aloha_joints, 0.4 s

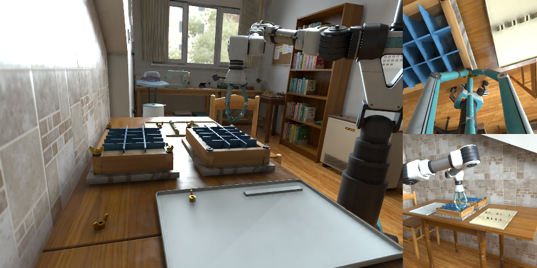R joints 72 122 -81 140 89 -74 -157, 245 -529 101, 0 1 -100, -100 6 0, 10, tips 0 -10 199, 10 6 199, -11 7 200. Torso joints 274. Base. Camera 1143 -177 288, -85 -47 -26, -49 87 5
[1.265, 2.127, -1.415, 2.447, 1.558, -1.284, -2.741, 0.06, 0.000, -0.010, 0.199, 0.010, 0.006, 0.199, -0.011, 0.007, 0.200, 0.274, 0.000, 0.000, 0.000]

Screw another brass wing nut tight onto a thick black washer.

[1.256, 2.112, -1.431, 2.439, 1.539, -1.268, -2.731, 0.00, 0.000, -0.003, 0.197, 0.000, 0.002, 0.196, -0.001, 0.001, 0.196, 0.274, 0.000, 0.000, 0.000]
